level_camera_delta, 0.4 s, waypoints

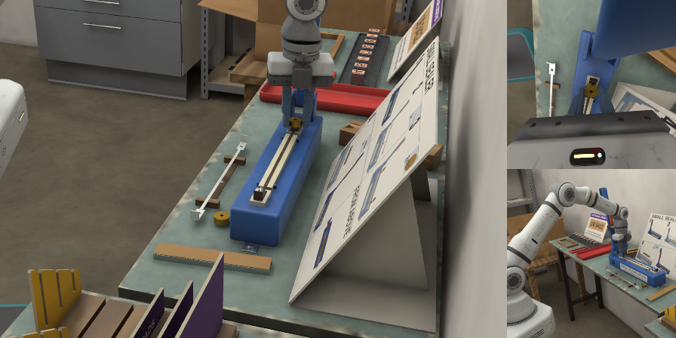R 96 506 1133, 0 100 0, 100 0 5, 25. Base. Camera 592, 2 47 88, 100 -4 0

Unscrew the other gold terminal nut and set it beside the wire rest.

R503499501501434500495 B500500500
